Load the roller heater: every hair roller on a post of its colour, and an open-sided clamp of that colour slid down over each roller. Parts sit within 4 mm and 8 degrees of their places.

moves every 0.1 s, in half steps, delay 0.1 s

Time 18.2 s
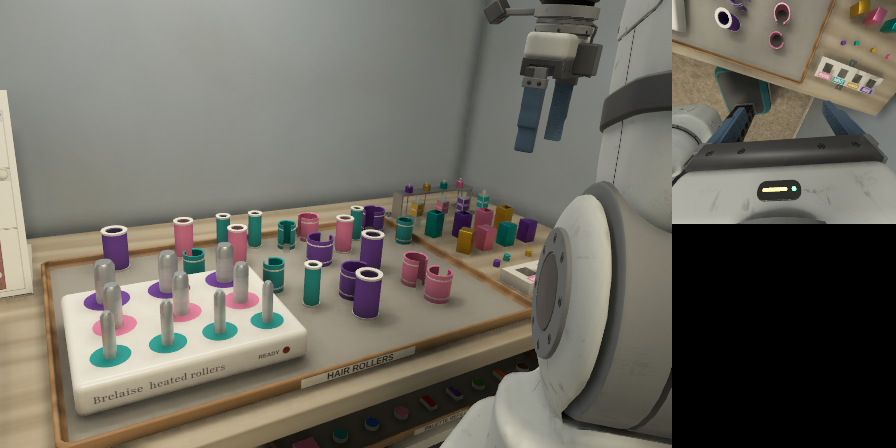C521 R563527408500600499561501579110e544428326

hold
B502500494
B505500479
B509500458
R502500500 B513499441
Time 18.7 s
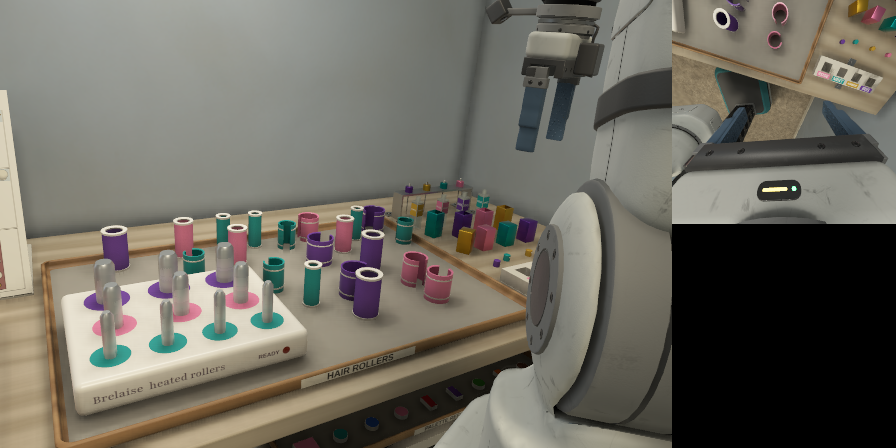C521 R564526409500600499563501578110e544428327

B515499430
B513500431
R500500500 B509500440
B504499460
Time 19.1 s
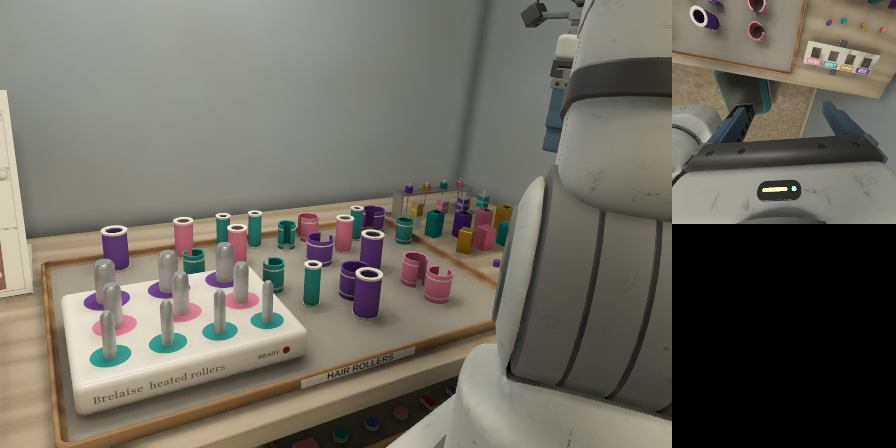C521 R575526410500600499573501569110e544428331

hold
R500500500
R498500500
hold
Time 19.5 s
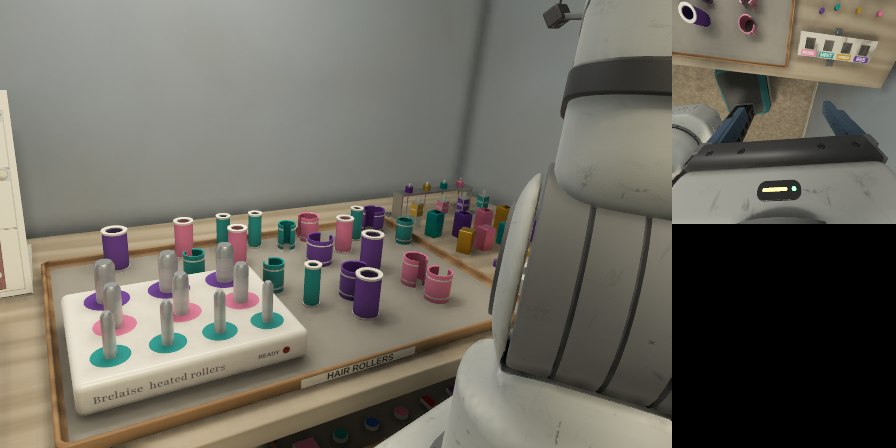C521 R580526408499600499576501565110e545428332

hold
hold
hold
R478512500500502500460 B500500500
R452526499500502500460
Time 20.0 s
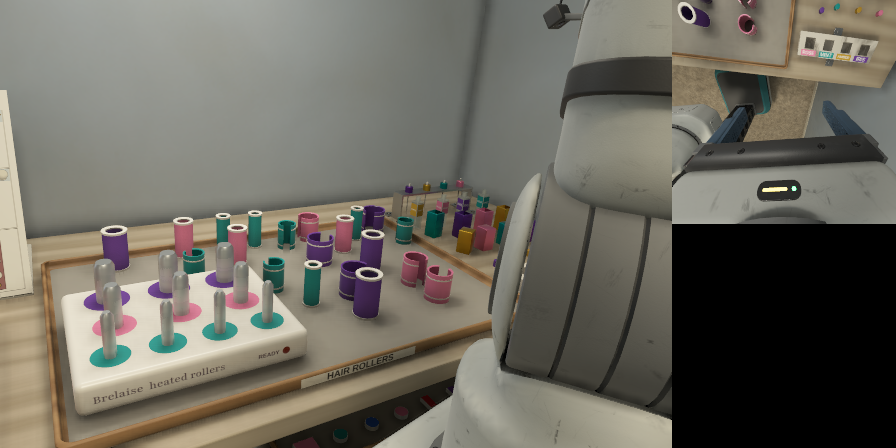C521 R580527408499600499576501565110e545428332

R429538497500504500460
R417546498500506500460
R409550499500506500464
R407550499500508502500
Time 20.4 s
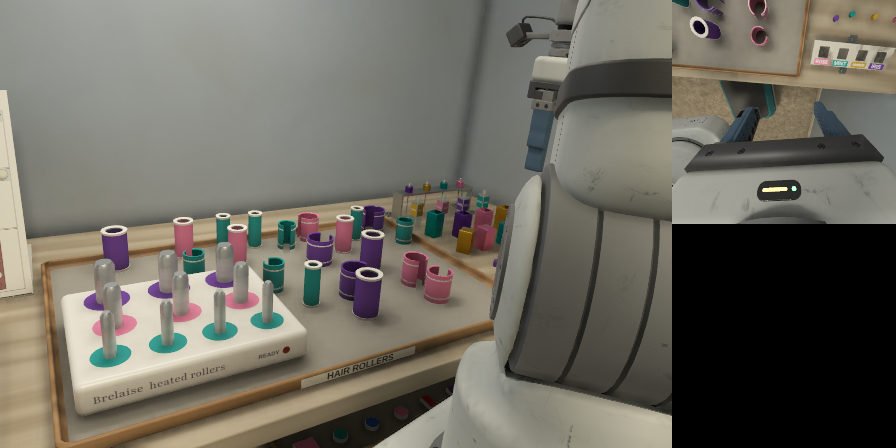C521 R566534408500600499578501563080e542428332

R409550497502508502500
R411550497502508500500
R409550497500510500500
R407550499500510502500
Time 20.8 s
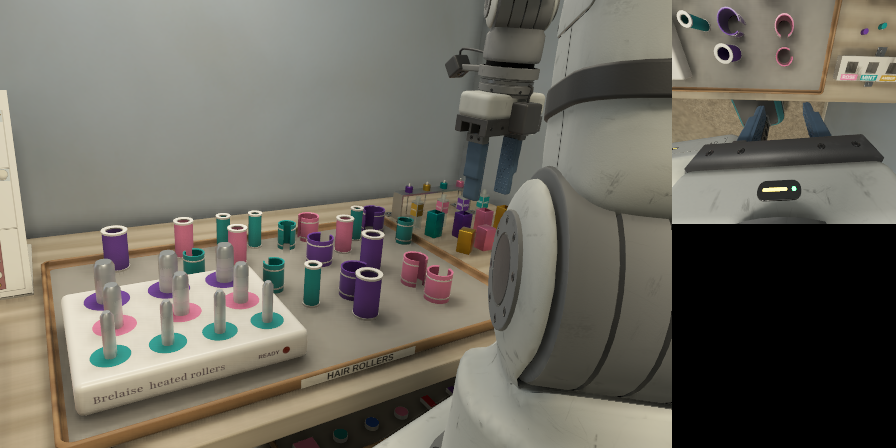C521 R547545407500600500582500558053e538429335

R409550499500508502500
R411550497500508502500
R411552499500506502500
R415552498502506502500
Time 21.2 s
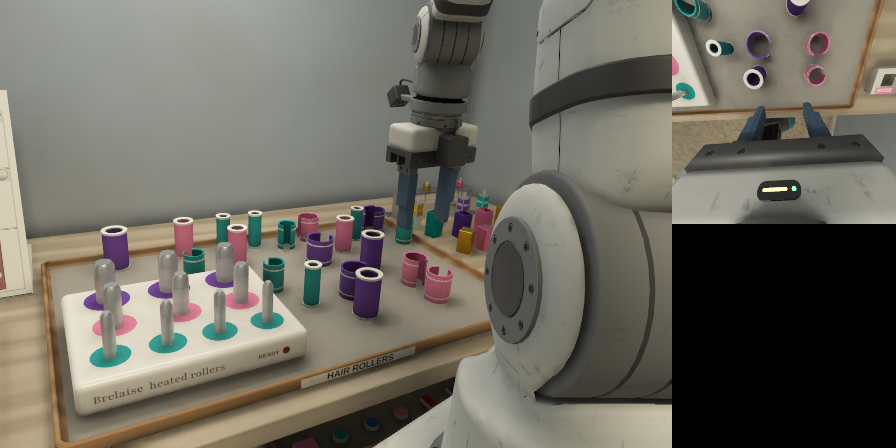C521 R527556407500600499585500552053e532431342

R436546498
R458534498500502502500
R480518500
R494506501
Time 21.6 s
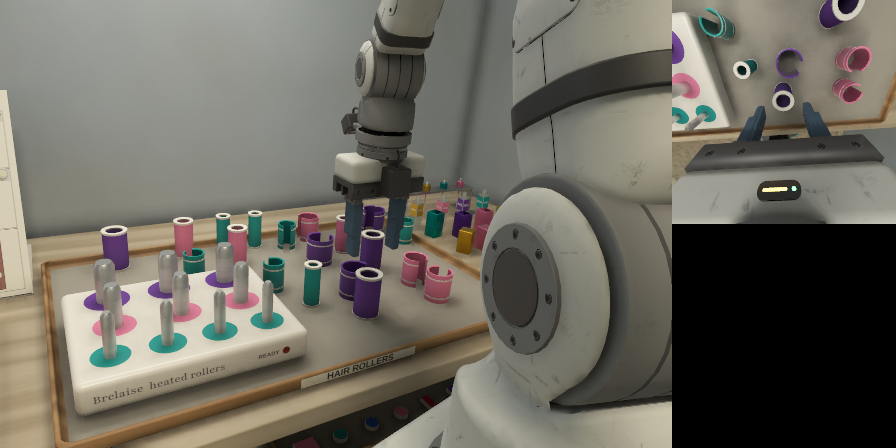C521 R513566406500600500587500550053e525434350

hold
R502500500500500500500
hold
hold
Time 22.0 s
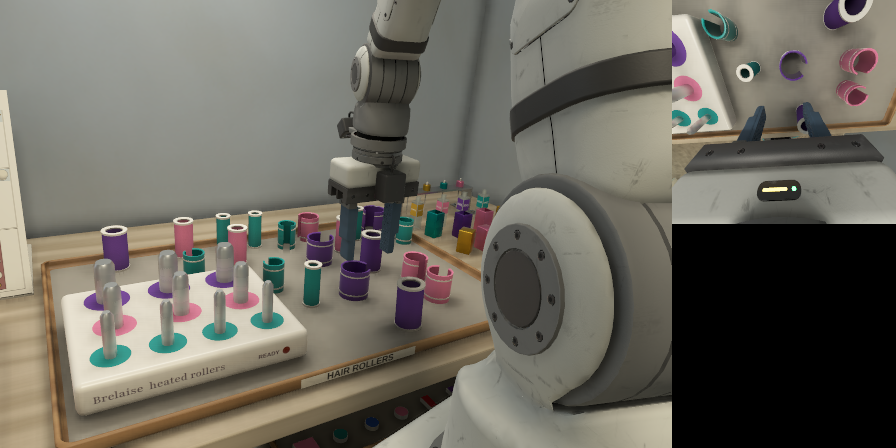C521 R512567406500600500587500549053e525435351

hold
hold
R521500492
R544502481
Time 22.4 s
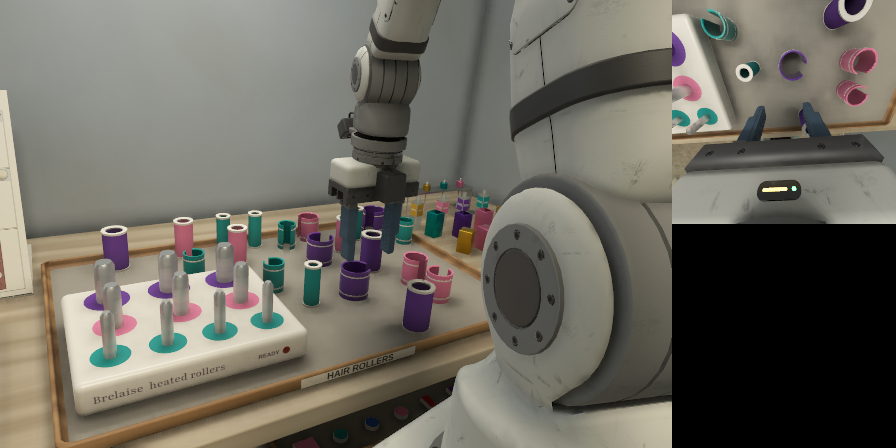C521 R512567406500600500587500549053e525435351

R566502473
R575506470
R562512476
R541516484500500498500
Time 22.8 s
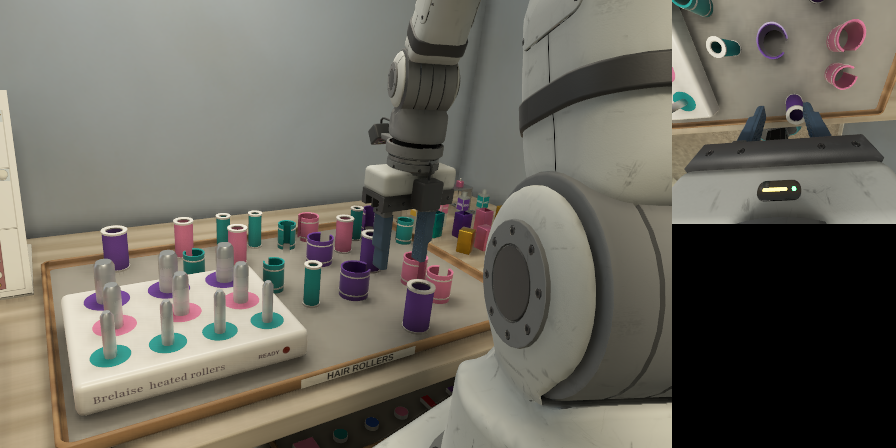C521 R522568402500600500587500549053e531433348

R519512492
R506504497
hold
hold
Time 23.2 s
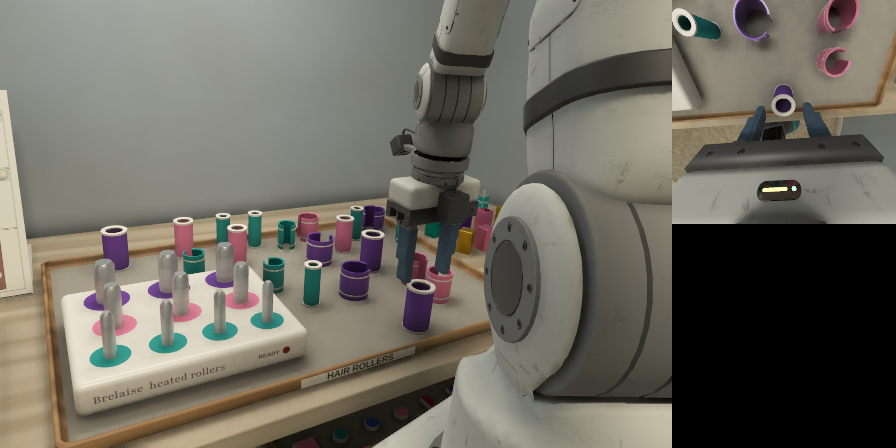C521 R530570399500600500587500549053e533433348

R498520500
R498540500
R500548500
R500540500500500500478
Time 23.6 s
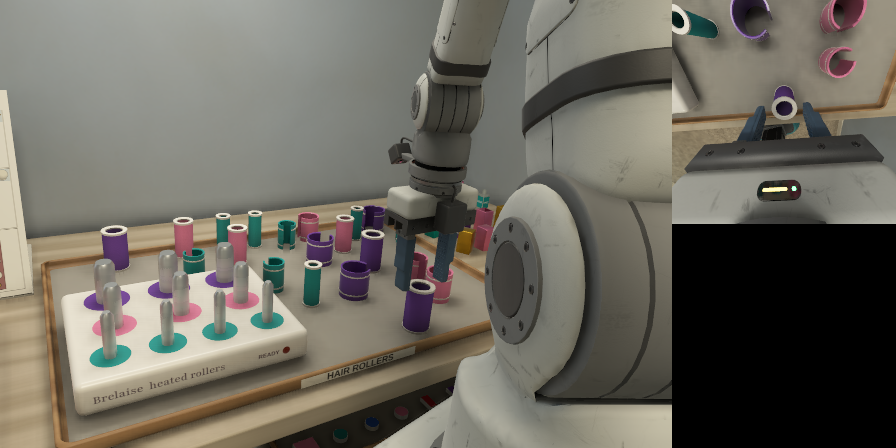C521 R530573399500600500587500549053e532435352

R500524498
R500510500
R500502500
hold
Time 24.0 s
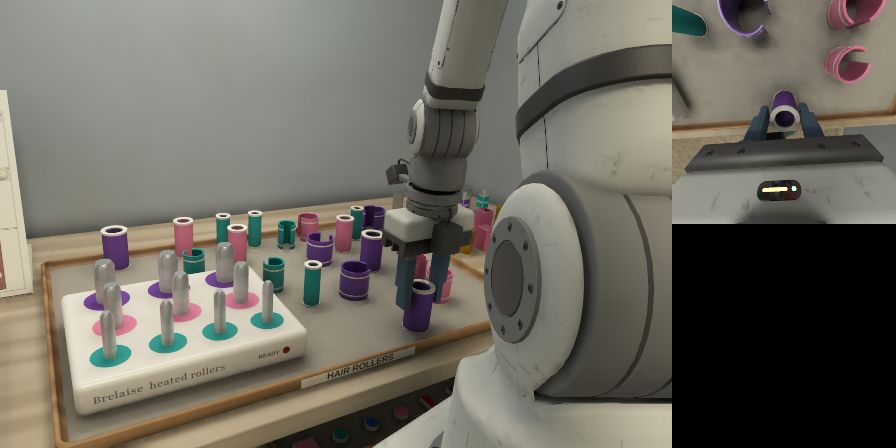C521 R530581399500600500587500549038e532438358

R500498500
R500494500500500500493
R494474501500500500504
R484454502
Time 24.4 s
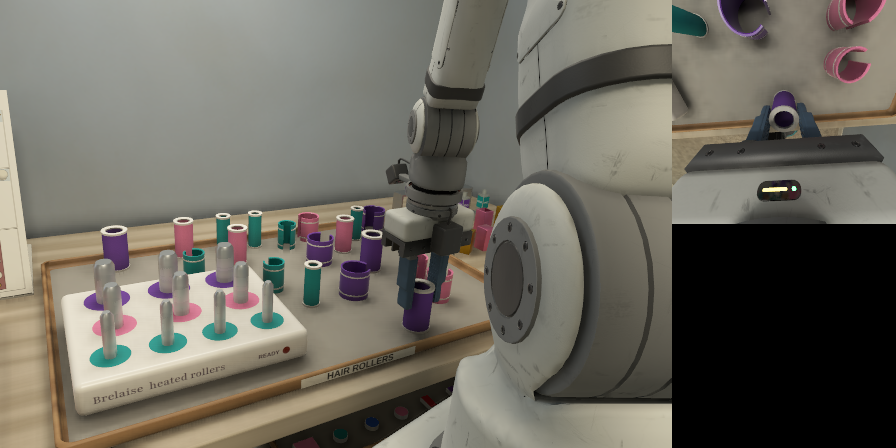C521 R530580399500600500587500549037e532438358

R460442502
R436440506
R417450510
R408462509500500502500
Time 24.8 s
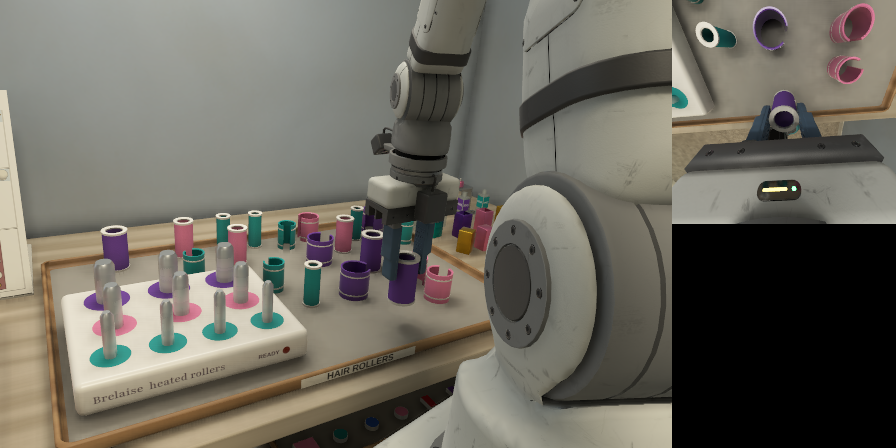C521 R522569400501600500587499549037e529433348

R404470510
R404472510
R403474512
R403474512
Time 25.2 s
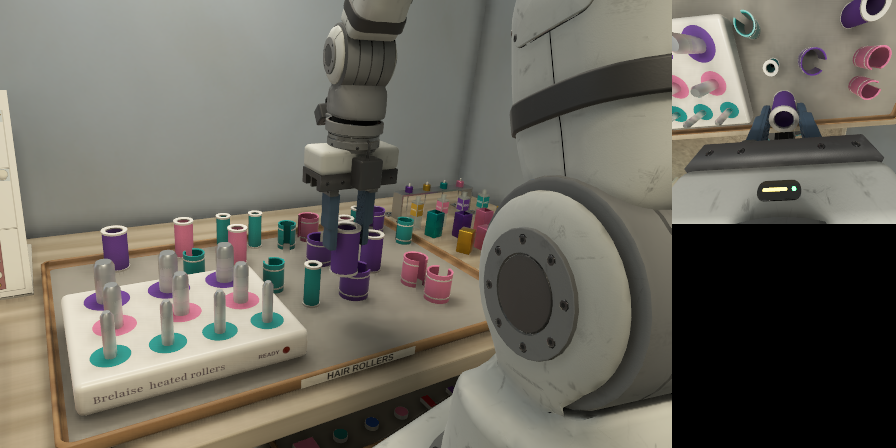C521 R501561402501600500587499549037e522432344

R404474510
R404476510
R405478512
R409480511
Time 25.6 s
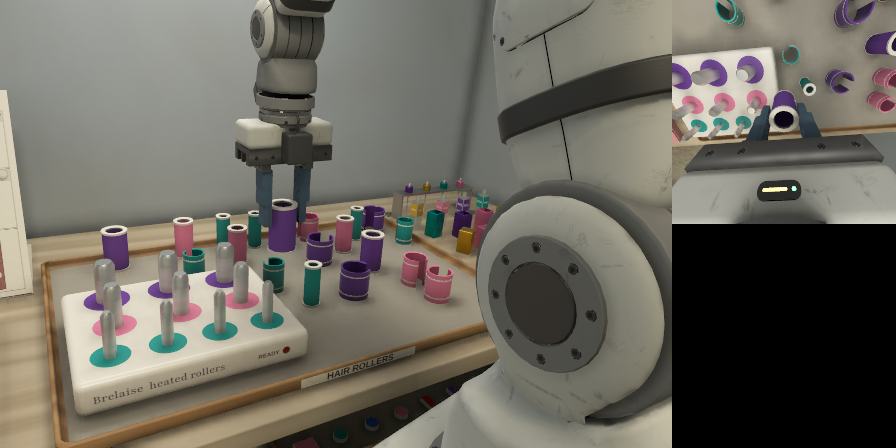C521 R480556404501600500587499549037e514434344

R426490507
R450500503
R476502502
hold
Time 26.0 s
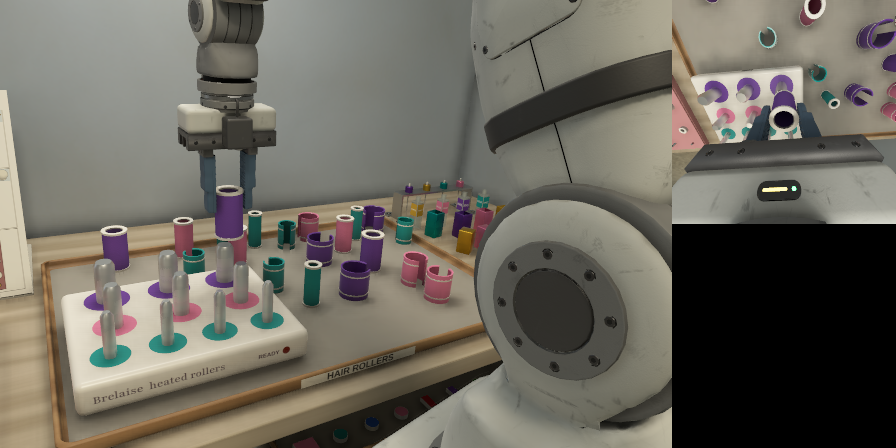C521 R464554406501600500587499549037e507437347

R500500500
hold
R500502500
R502510500
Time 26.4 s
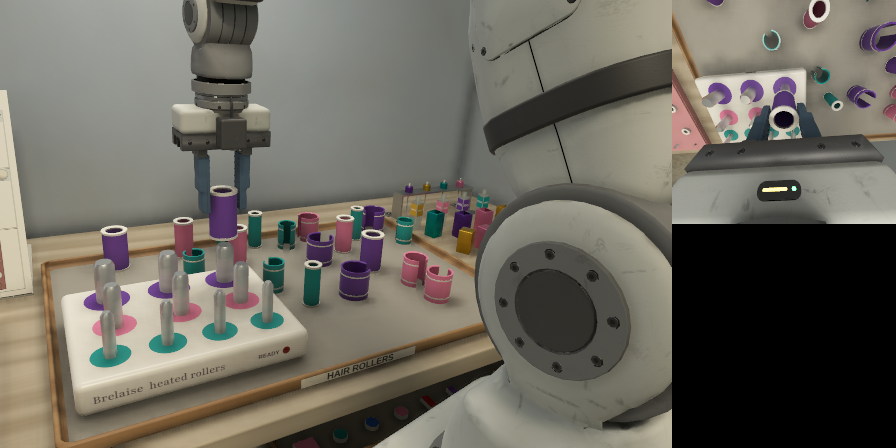C521 R463554406500600500587500549037e507437347

R504518502
R502524502
R500530500
R500546498
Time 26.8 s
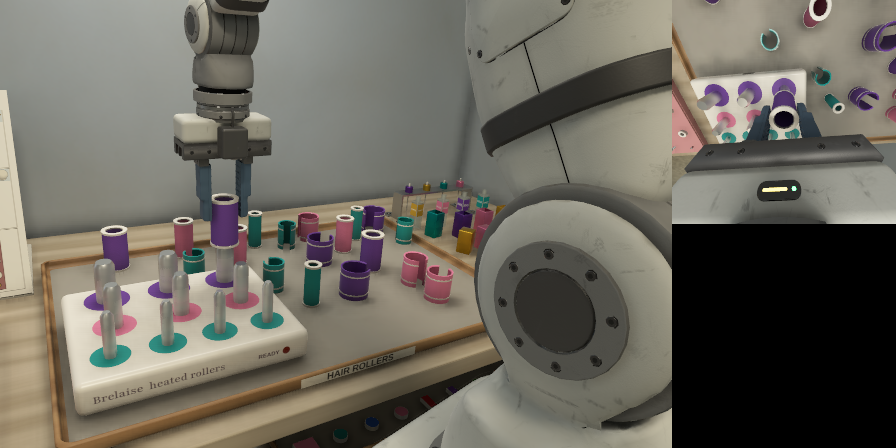C521 R464557406500600500587500549037e506438349

R500556500
R500550500
R500536500
R502518500
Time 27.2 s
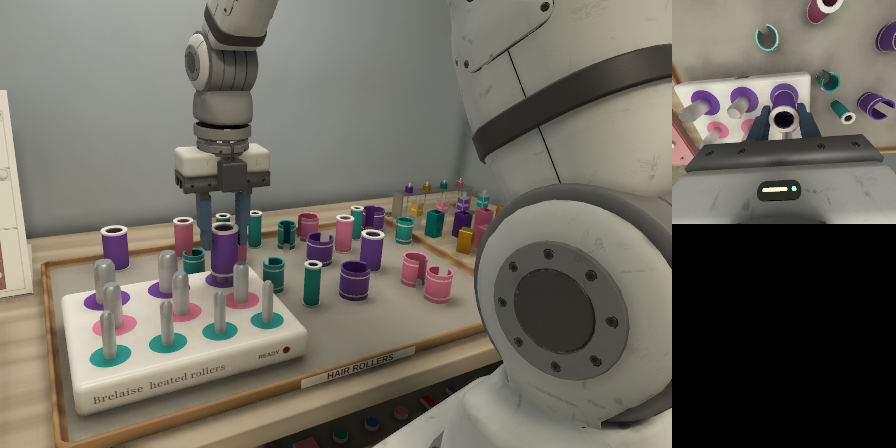C521 R464567406500600500587500549037e502442354

hold
hold
hold
R500500498500500500511
hold
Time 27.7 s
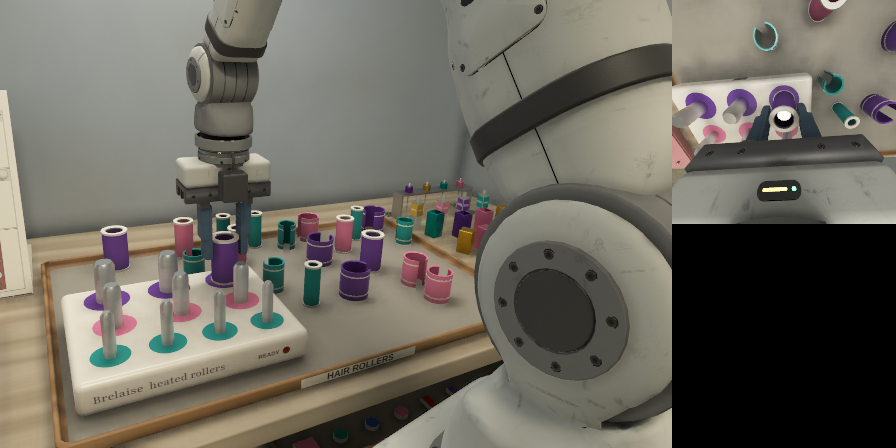C521 R464570406500600500587500549037e501443355

R500498500
R500494500
R500474500
R500450500500500500494
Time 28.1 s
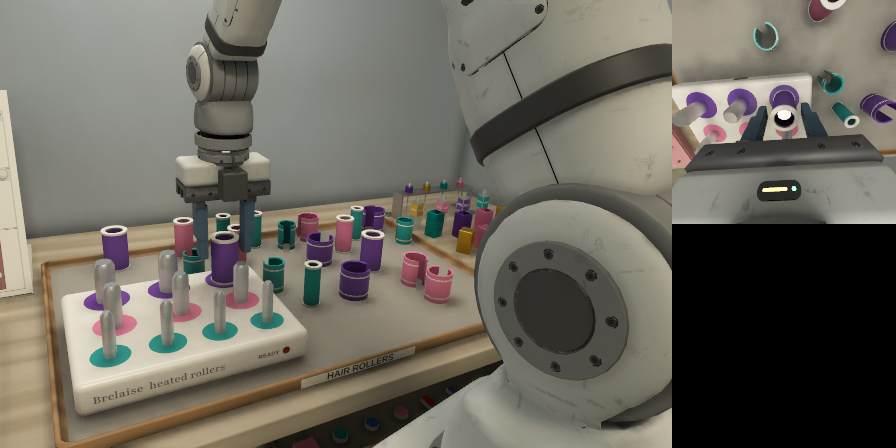C521 R464569406500600500587500549048e501443355

R506428499
R516424502500500500493
R539450506
R561486510
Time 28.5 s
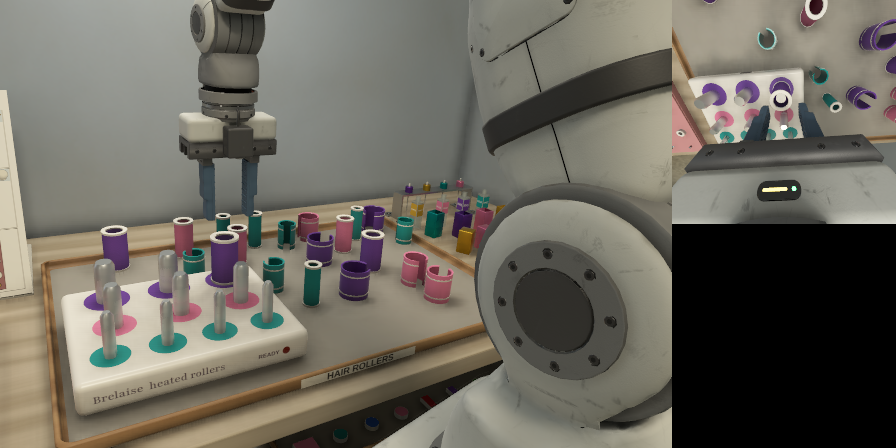C521 R466555407500600500587500549041e507437348

R576522513
R582546514
R582558512
R576558513
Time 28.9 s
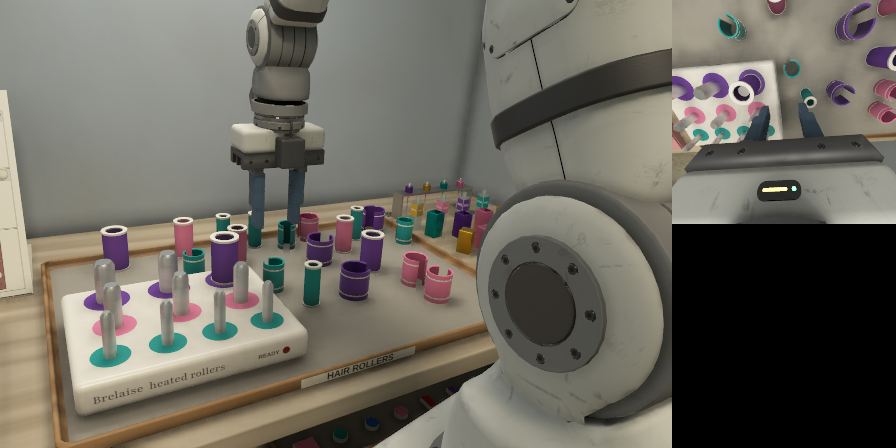C521 R483561409500600500587500549041e513436349

R557550508
R537538506
R516520502
R504506500
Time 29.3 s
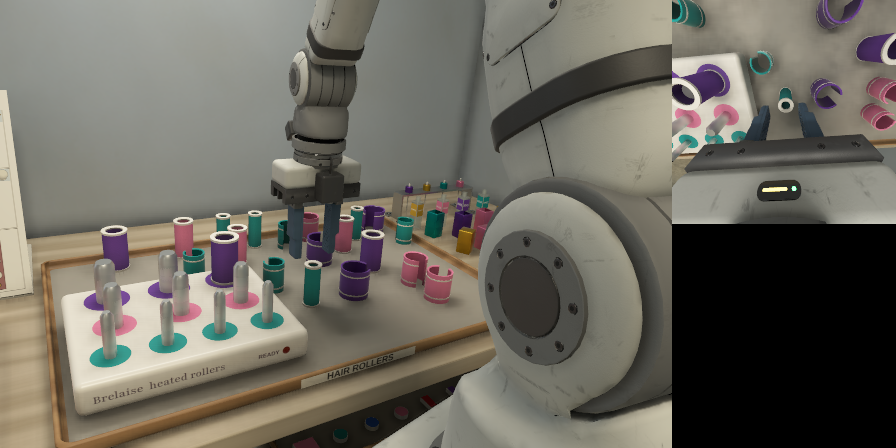C521 R494571411500600500587500549041e516439356

hold
hold
R500518502
R500538502
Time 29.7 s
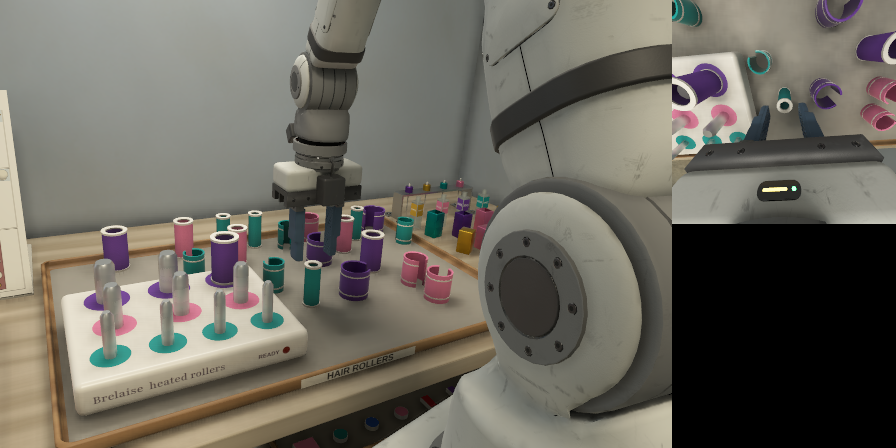C521 R494571411500600500587500549041e516439357

R500544500
R500538500500500500478
R500522500
R500510500
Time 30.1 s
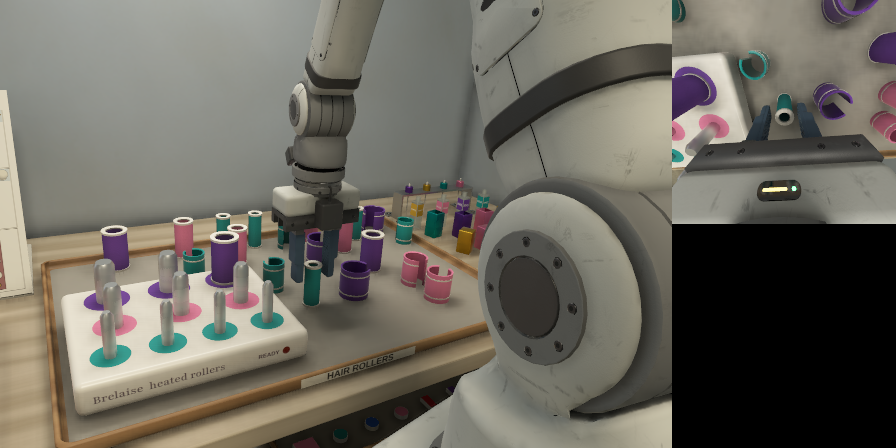C521 R494580411500600500587500549033e513443362

hold
hold
R500500498
R500494498500500500493
R500470498
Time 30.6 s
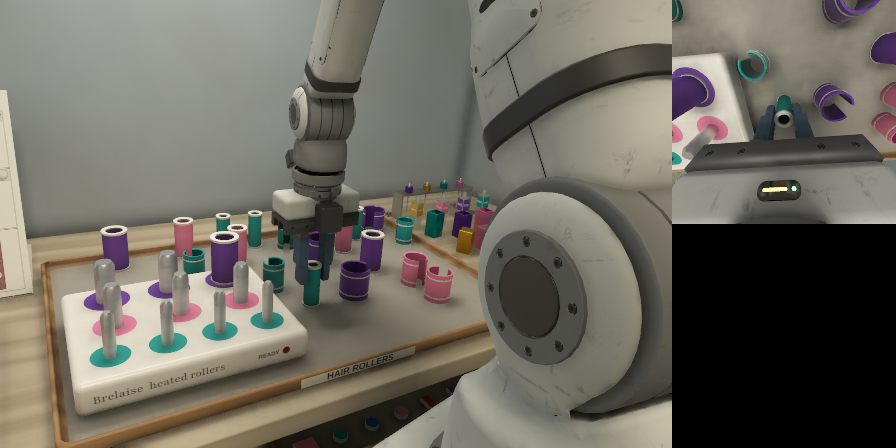C521 R494580411500600500587500549024e513444363

R497444492
R491424473
R481416454500500500504
R473422434
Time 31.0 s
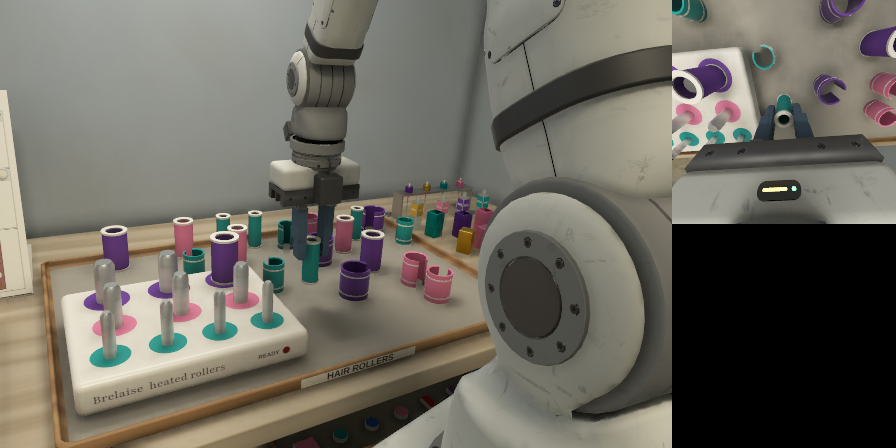C521 R493570409500600500587500549024e515438354

R468436421
R465450413498500500500
R463460413
R471482429
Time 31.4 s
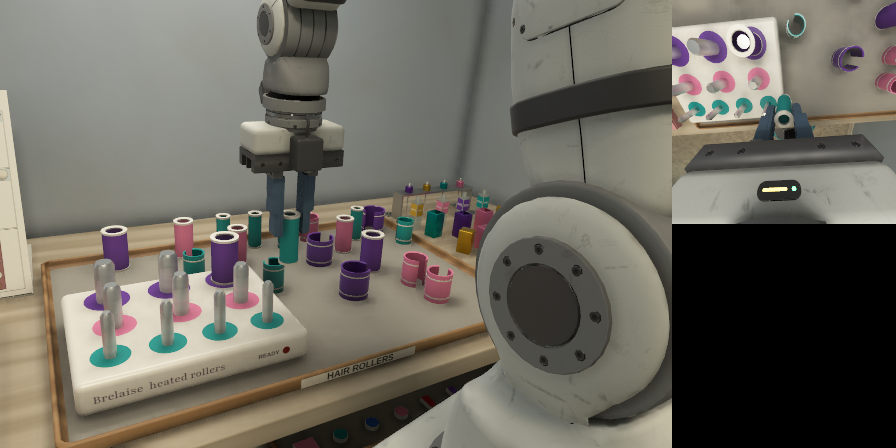C521 R485554390500600501587500549024e519430336

R481502452
R490506479
R495502494
hold
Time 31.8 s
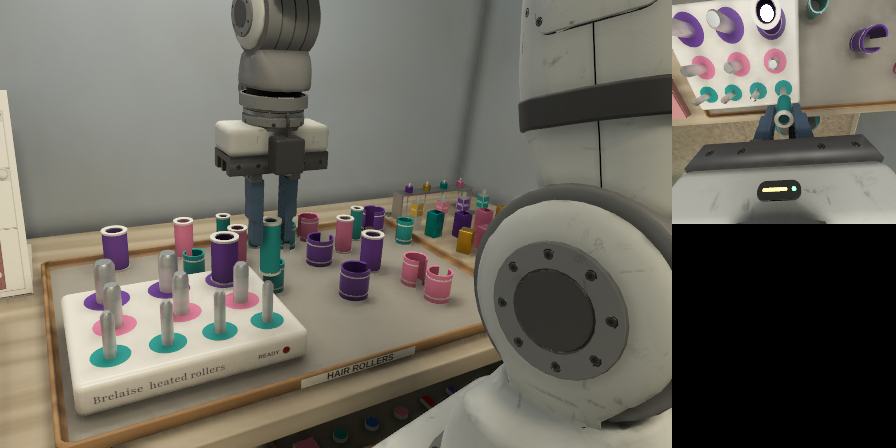C521 R482553381500600500587500549024e520428329

hold
R500510500
R498520500
R498528500
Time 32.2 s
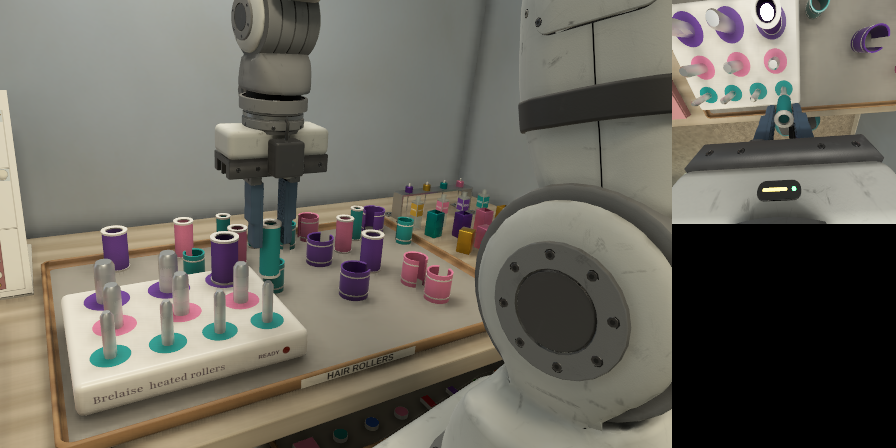C521 R481555381500600500587500549024e520428329

R500532500
R500544498
R500556500
R500552500
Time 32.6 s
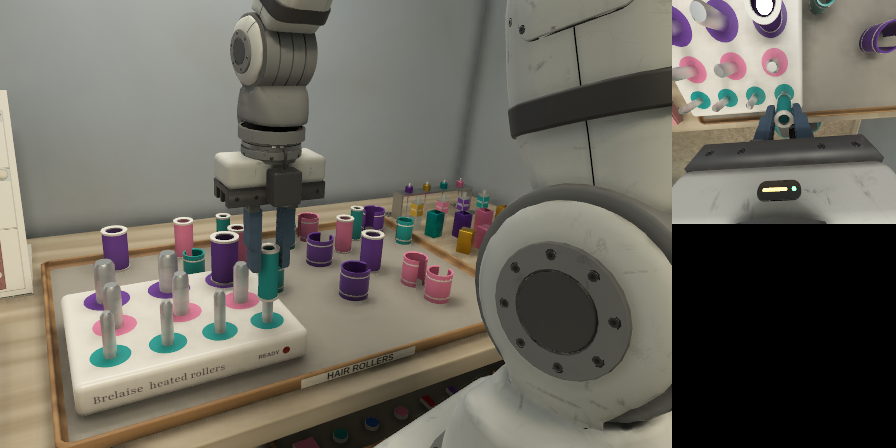C521 R481563381500600500587500549024e516430334

R500536500
R500516498
R500504500
R500502500
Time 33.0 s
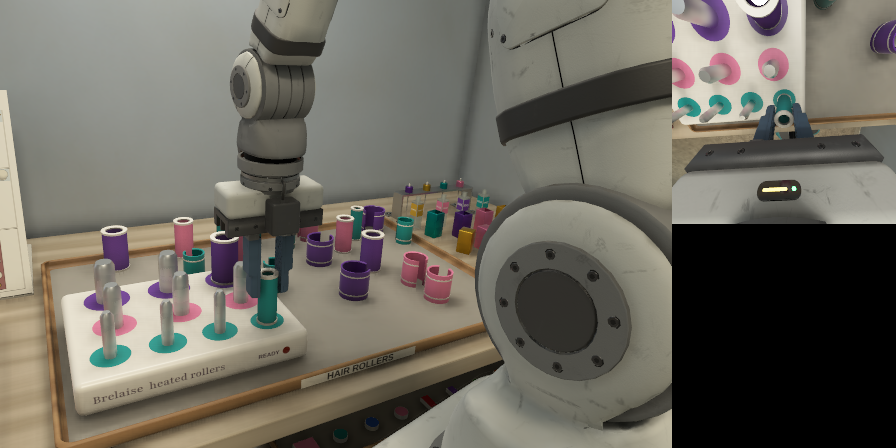C521 R481570381500600500587500549024e511433340

hold
R500502500500500500511
hold
R500500500
hold
R500496500500500500512
R499472506
R494448519500500500524
R485444550
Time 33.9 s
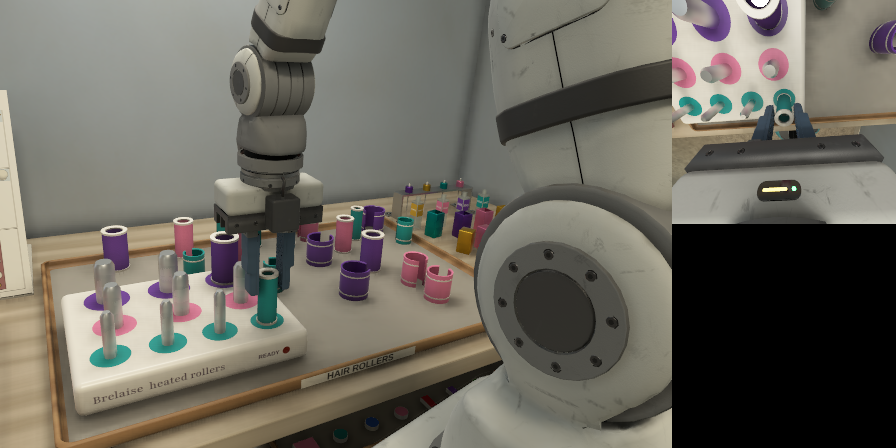C521 R481569381500600500587500549027e513432339

R476456581
R468478600
R466496606
R465506608
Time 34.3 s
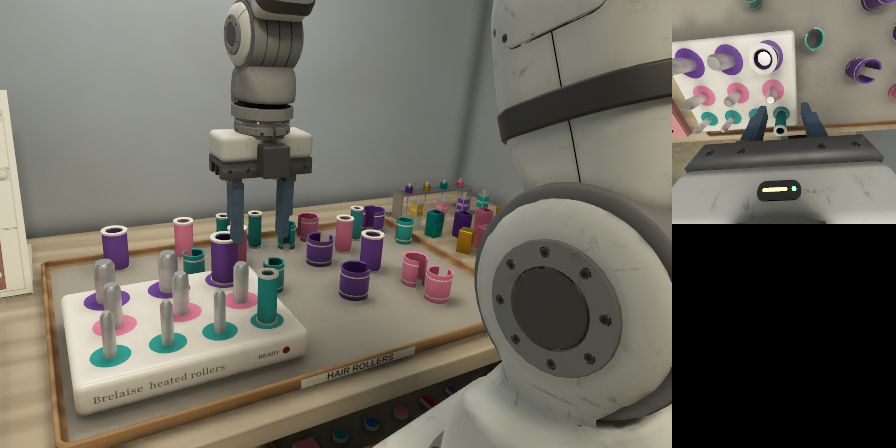C521 R476558397500600499587500549048e512433342

R465510608
R466510606
R466510606
R466522604
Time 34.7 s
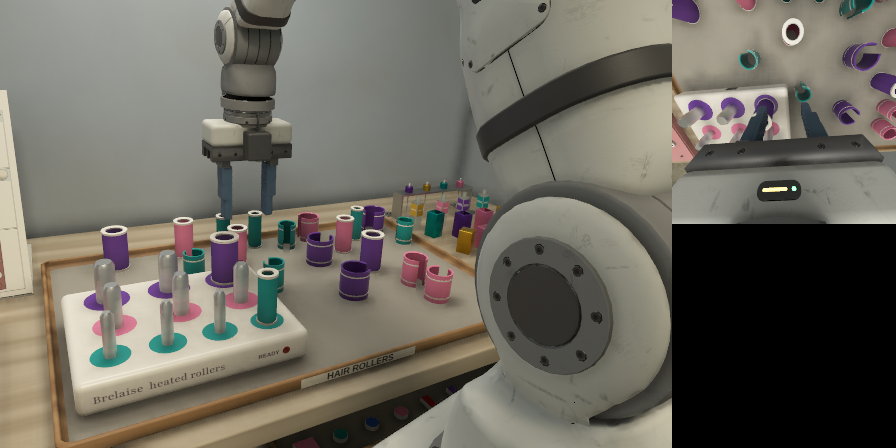C521 R469560420500600499587500549048e506443358

R469534596
R478544564
R489544533
R497528512
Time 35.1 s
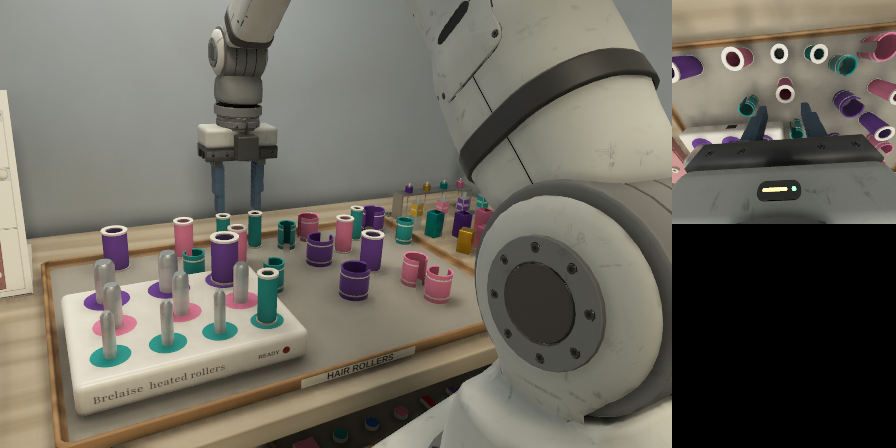C521 R462567440500600499587500549048e500456372

hold
R500500500
hold
R500502500
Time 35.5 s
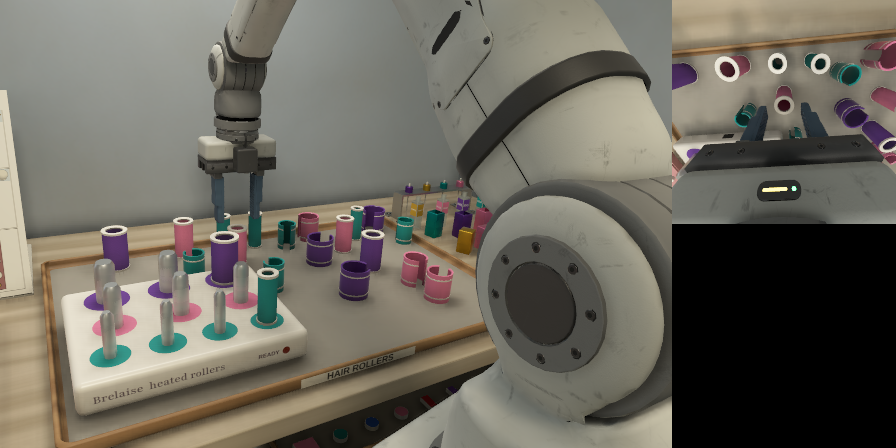C521 R462571442500600499587500549048e499459375

R500520500502500500500
R500538500
R500544500
R500540500500502500478
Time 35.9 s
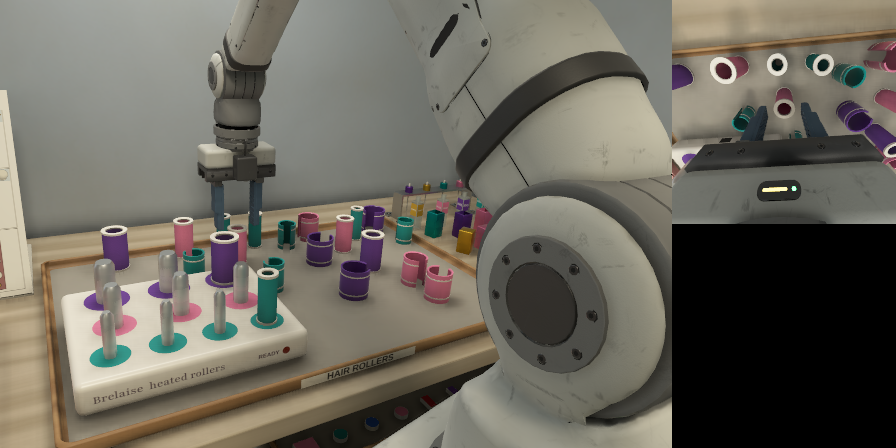C521 R462575442500600500587500549048e498460376

R500524500
R500510500
hold
hold
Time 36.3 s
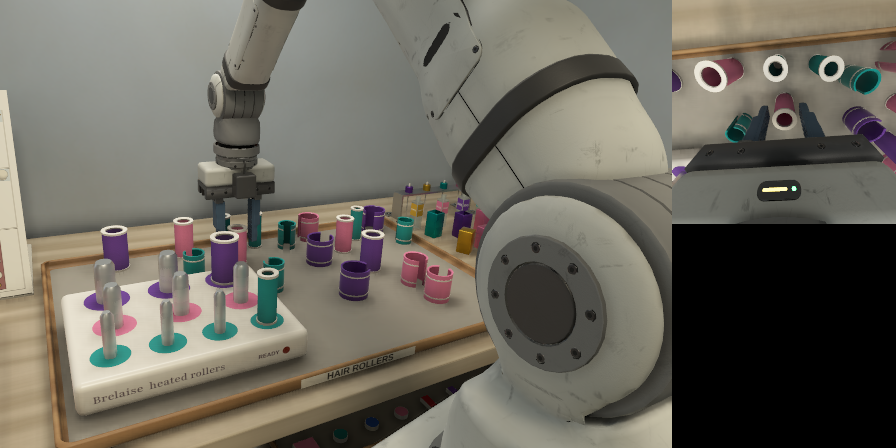C521 R462581442500600500587500549038e497463378

R500498498
R500492498
R500472500500500500492
R502450498
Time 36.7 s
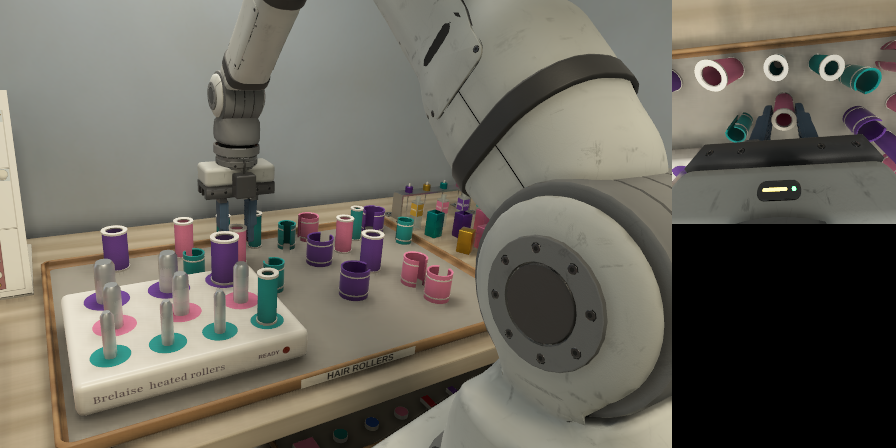C521 R462581442500600500587500549031e497463378

R503426492
R506412479
R508416457
R512430435
